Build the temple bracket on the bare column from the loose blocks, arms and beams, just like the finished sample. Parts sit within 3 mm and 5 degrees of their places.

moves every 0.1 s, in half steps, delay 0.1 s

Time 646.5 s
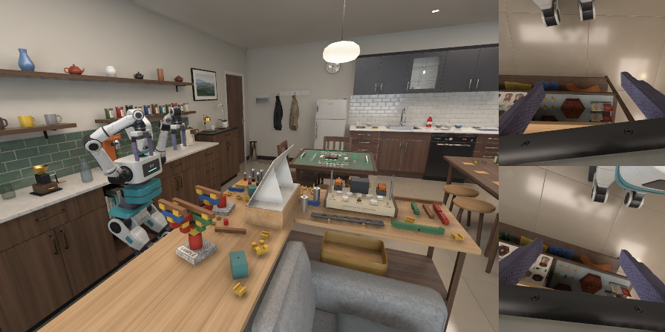C516 R336587619500600500524500597128e276555592 L374586687500600500524500597128e333548742

hold
R500496500 L500496500
R500488500e500488500 L500488500e500488500
R500478500e499476499 L500478500e499474501
R500468500e499466499 L500468500e500464503
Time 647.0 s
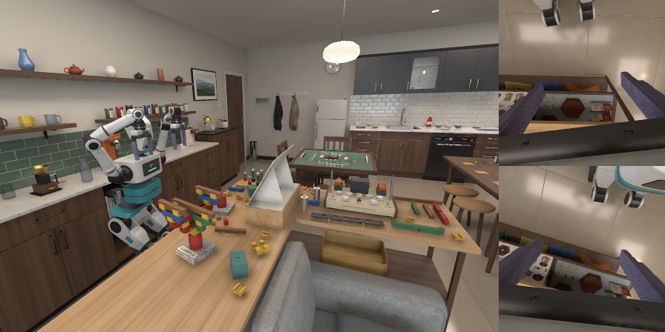C516 R336585619500600500524500597128e276554593 L374584687500600500524500597128e333548742

R500458500e500460500 L500458500e501462499
R500448500e501456504 L500450500e503460495
R500450500e503456503 L500452500e502460496
R500456500e501458501 L500454500e500460497
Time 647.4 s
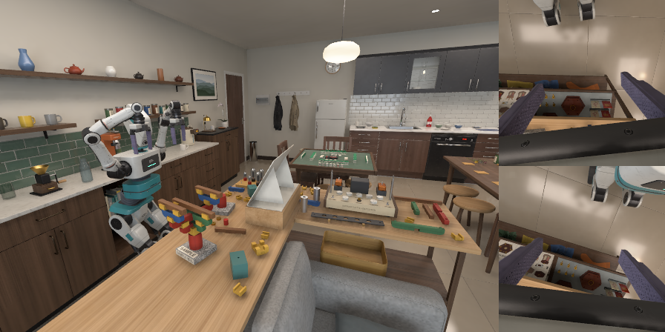C516 R336573619500600500524500597128e276543593 L374572687500600500524500597128e333537741

R500462500e500460500 L500460500e500460500
R500462500e500460500 L500462500e501460501
R500460500e500460500 L500460500e500460500
R500458500e500460500 L500460500e500460500
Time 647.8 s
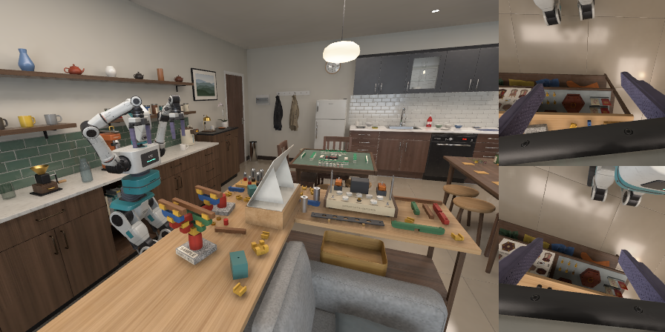C516 R336564619500600500524500597128e276534593 L374563687500600500524500597128e333528741

R500460500e500460500 L500460500e500460500
R500462500e499460499 L500462500e499460501
R500462500e499460499 L500462500e499460501
R500460500e500460500 L500458500e500460500
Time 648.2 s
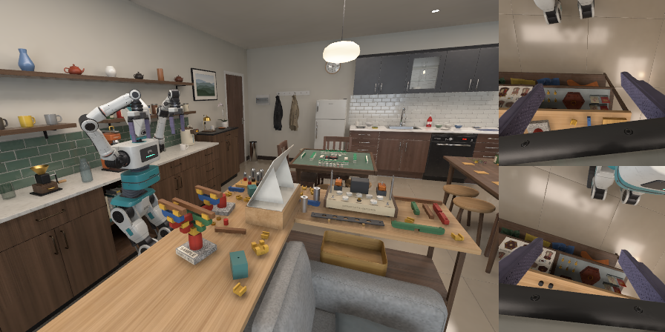C516 R336555619500600500524500597128e276525593 L374554687500600500524500597128e333519741

R500460500e500460500 L500460500e500460500
R500462500e500460500 L500462500e500460500
R500462500e500460500 L500462500e500460500
R500460500e500460500 L500460500e500460500
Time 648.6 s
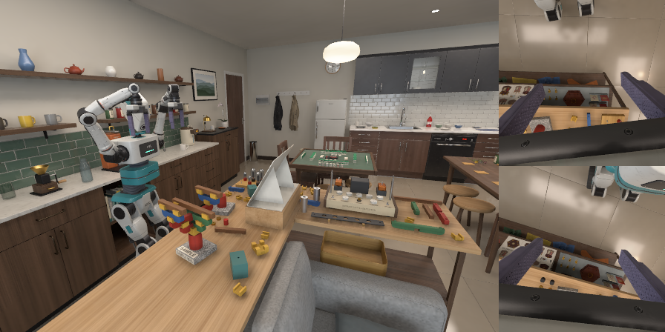C516 R336547619500600500524500597128e276516593 L374545687500600500524500597128e333510741

R500462500e499462499 L500464500e500460503
R500470500e498464494 L500472500e497460505
R500482500e498474494 L500480500e497468505
hold
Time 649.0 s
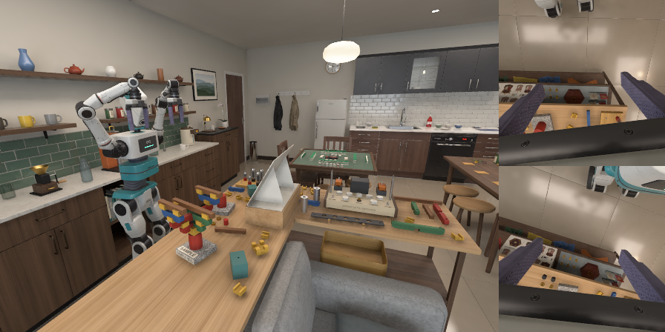C516 R336540619500600500524500597128e276508592 L374539687500600500524500597128e333501742

hold
R500498500
hold
hold
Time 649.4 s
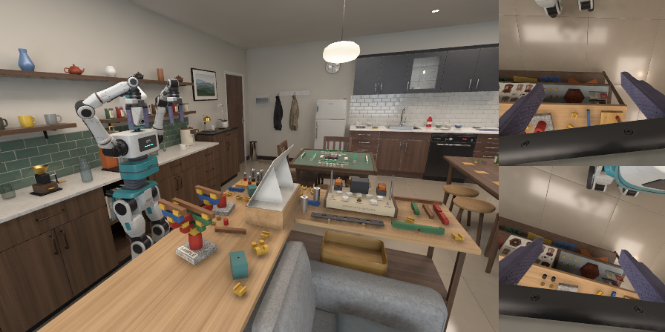C516 R336540619500600500524500597128e276508592 L374539687500600500524500597128e333501742

hold
R499500499500502500500
R499498496500506500500
R495496491500510497500
R492496485502516496500
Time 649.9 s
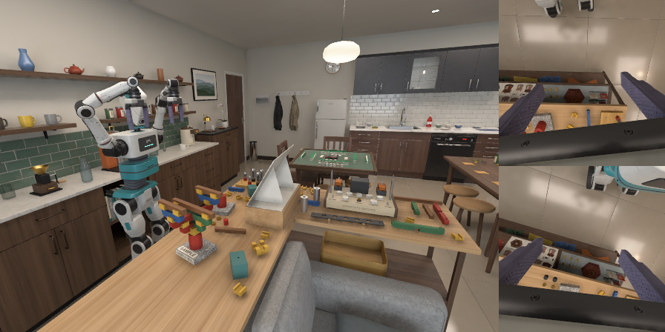C516 R336539618501600500528500596128e275509592 L375539687500600500524500597128e333501742

R490496480503520495500
R486496475503526495500
R482494471503532495500
R481494466503536492500
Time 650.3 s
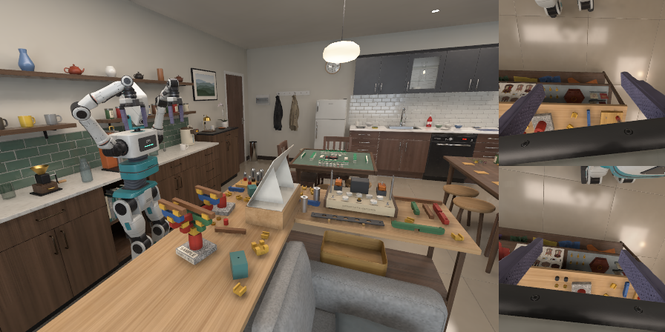C516 R333539613506600502547496588128e269511590 L374539687500600500524500597128e333501742

R478496463506540492500
R474498462509544492500
R473500457509548492500
R471502456512552492500
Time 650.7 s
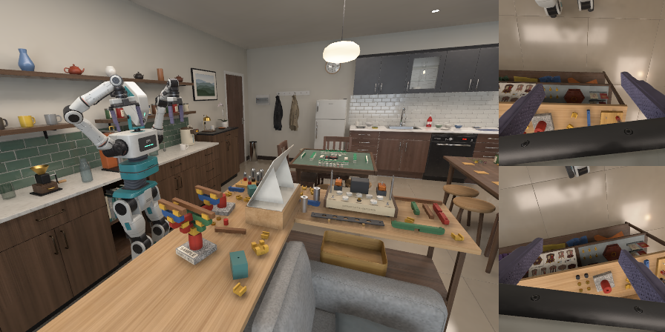C516 R327538604514599505573486567128e260516586 L374539687500600500524500597128e333501742

R470506457515554492500
R467510457517556493500
R469514456520558493500
R471520459523560496500
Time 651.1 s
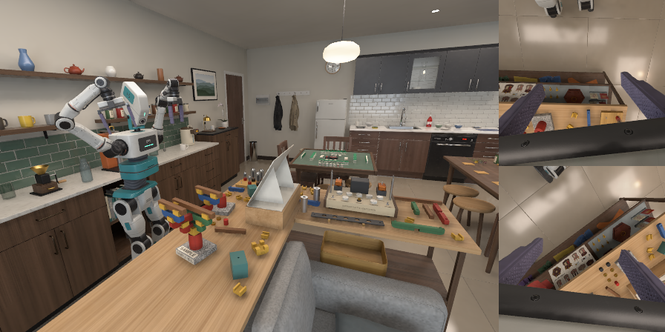C516 R320540594524597511593474527128e249526581 L374539687500600500524500597128e333501742

R474524462527560497500
R478528463528558499500
R482532468530558500500e476564470
R487536474534558502500e485568468
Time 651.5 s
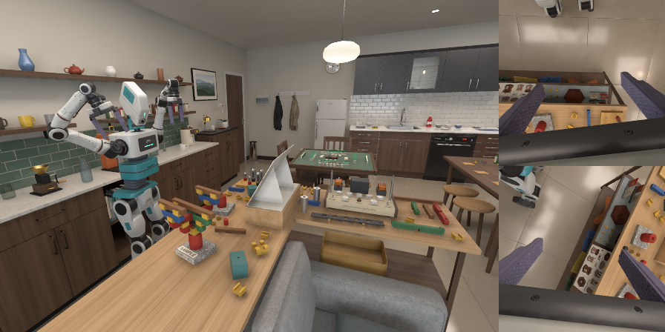C516 R315547586532592520593472477128e242539575 L374539687500600500524500597128e333501742

R494540478535556506500e492568470
R501540486535552509500e502562472
R509540492536550511500e509564471
R514538498536548514500e517562471
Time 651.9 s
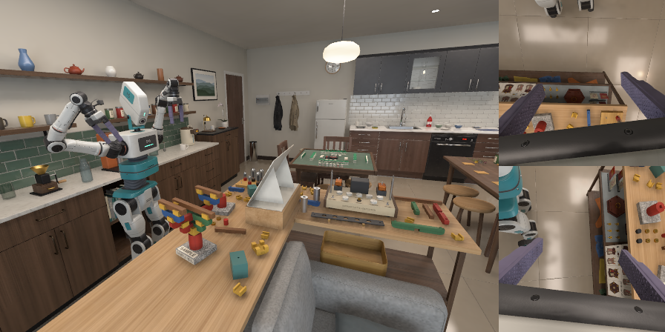C516 R315555583538588529578487439128e241551570 L374539687500600500524500597128e333501742

R521536503534546518500e530554471
R526534511536544522500e533548474
R530532519535542525500e541542474
R533528522532540527500e547538474
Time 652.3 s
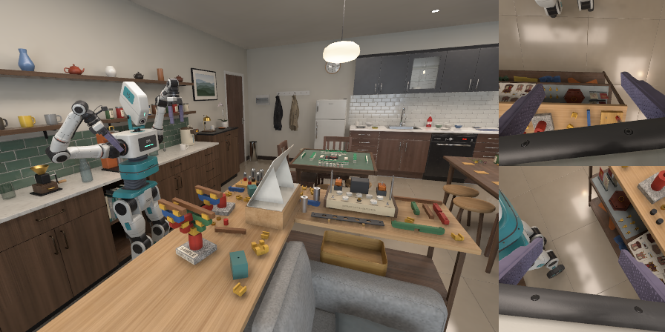C516 R321563585537583542548521415128e249566562 L374539687500600500524500597128e333501742

R535524528529540530500e551528476
R536520532528538534500e552520480
R533518535523538535500e554510482
R533516537520538538500e555506486
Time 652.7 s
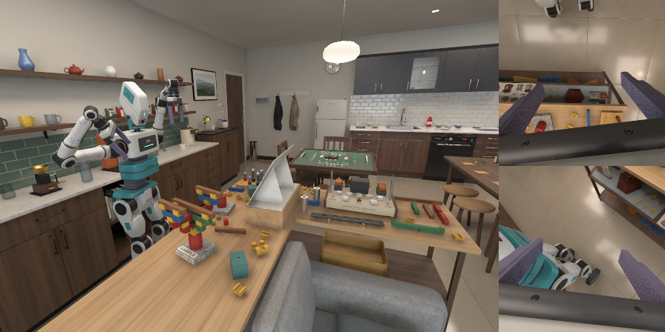C516 R329568592530582549513547413128e260570558 L374539687500600500524500597128e333502742

R532512539518538538500e556500491
R529510539512538538500e550490493 Le500498503
R525508537506538537500e548482497
R525506540502542541500e550472499
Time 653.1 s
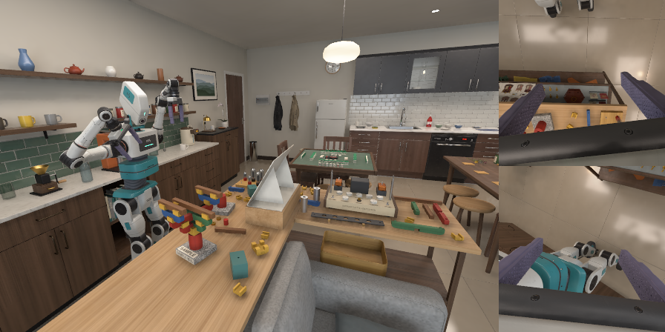C516 R335571600520585549473553420128e272569556 L374539687500600500524500597128e333501742

R522506537498542537500e544466501
R517504531495542534500e538466504
R512506529492542531500e534468505
R511504525490544528500e528462507
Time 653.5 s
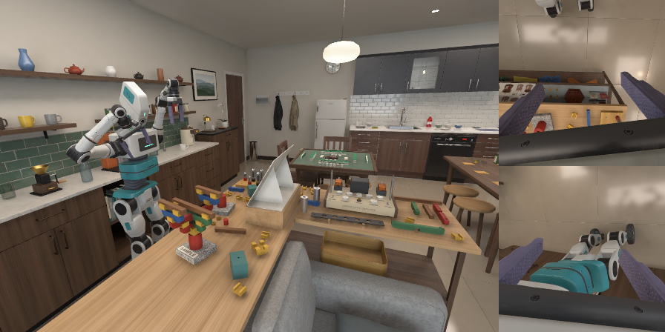C516 R339572608511591541436538433128e282561557 L374539687500600500524500597128e333501742

R510504520489544526500e522458510
R506504516486544523500e521460511
R503504513486544520500e516462512
R504502510486542518500e512460513
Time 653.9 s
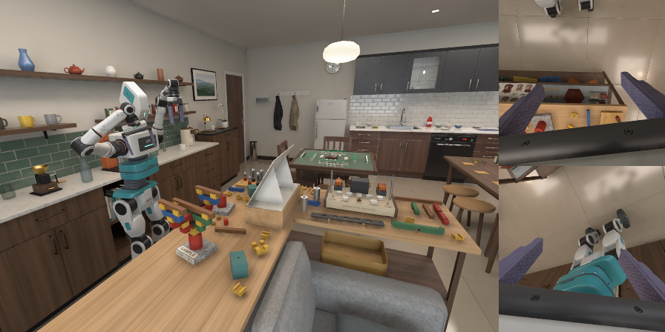C516 R341573612505596528411517457128e286552559 L374539687500600500524500597128e333501742

R502502506484542515500e508460515
R501502501484540512500e505462514
R500500500485538510500
R501500499485536508500e500466516
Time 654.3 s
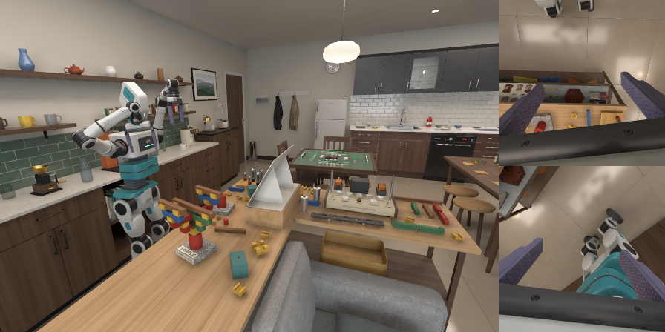C516 R341573612502599515401504485128e288544562 L374539687500600500524500597128e333501742

R500500497487534506500
R497498497488532505500e495474512
R499498496490528504500
R499498496491522502500e495480510
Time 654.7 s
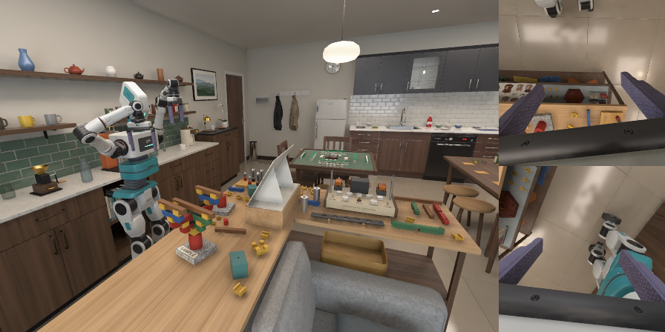C516 R341573612500600506401500510128e288537565 L374538687500600500524500597128e333501742

R499500496493518501500
R499500496494516500500
R499500496496512501500e495488507
R499500499496506501500
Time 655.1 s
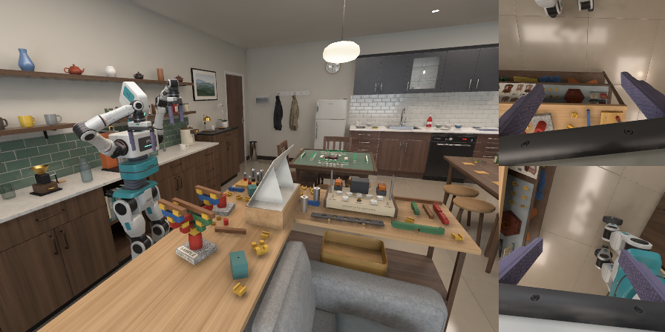C516 R341573611500600501403500523128e286535567 L374539687500600500524500597128e333501742

R500498500
R500500500500502500500
hold
hold
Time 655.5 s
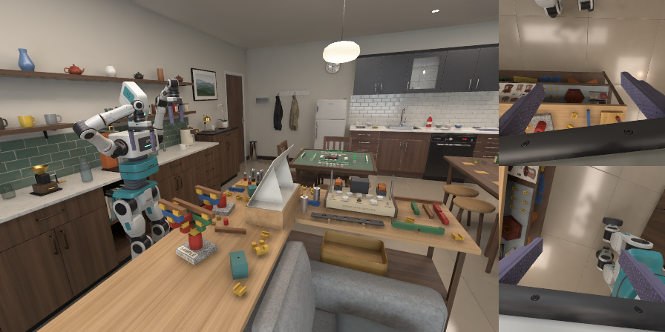C516 R341573611500600500403500524128e286534567 L374539687500600500524500597128e333501742

hold
R510516496 L508518503500500503500
R522534494 L517538507501500504500e531510520
R537554491 L528558507502500509500e558520529
R547568490 L536574511502500511500e572530530
